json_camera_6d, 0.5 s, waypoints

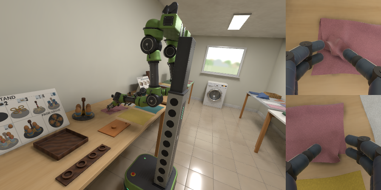R -178 103 1499, -63 56 53, 55 -15 82, 38, tips 0 -28 146, 12 27 147, -12 27 147. L -320 128 1340, -65 54 54, 54 -18 82, 30, tips 0 24 145, 12 -22 146, -12 -23 146. Base. Camera 1381, 11 -96 -26
{"right": {"position": [-0.178, 0.103, 1.499], "rotation": [-0.541, -0.813, 0.215, 0.552, -0.151, 0.820], "gripper": 0.038, "thumb": [0.000, -0.028, 0.146], "index": [0.012, 0.027, 0.147], "middle": [-0.012, 0.027, 0.147]}, "left": {"position": [-0.320, 0.128, 1.340], "rotation": [-0.536, -0.826, 0.174, 0.539, -0.176, 0.824], "gripper": 0.030, "thumb": [0.000, 0.024, 0.145], "index": [0.012, -0.022, 0.146], "middle": [-0.012, -0.023, 0.146]}, "base": [0.000, 0.000, 0.000]}

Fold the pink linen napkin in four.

{"right": {"position": [-0.190, 0.090, 1.492], "rotation": [-0.706, -0.559, 0.434, 0.594, -0.133, 0.794], "gripper": 0.042, "thumb": [0.000, -0.031, 0.146], "index": [0.012, 0.030, 0.147], "middle": [-0.012, 0.030, 0.147]}, "left": {"position": [-0.337, 0.116, 1.345], "rotation": [-0.783, -0.494, 0.377, 0.515, -0.177, 0.839], "gripper": 0.030, "thumb": [0.000, 0.024, 0.145], "index": [0.012, -0.022, 0.146], "middle": [-0.012, -0.023, 0.146]}, "base": [0.000, 0.000, 0.000]}
